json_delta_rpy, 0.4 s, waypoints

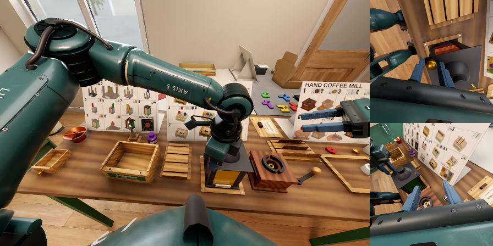R 425 -343 260, 40 74 -55, 88 -47 0, 55. L 328 -71 166, -1 1 -100, 89 -46 -1, 33. Base. Camera 113 6 501, 76 5 -65, 7 -100 0

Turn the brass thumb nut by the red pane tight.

{"right": {"position": {"x": 0.1, "y": -0.1, "z": -0.1}}, "left": {"position": {"x": 0.1, "y": 0.0, "z": -0.6}, "rotation": {"roll": 0.0, "pitch": -0.1, "yaw": 0.2}, "grip": 0.00}}
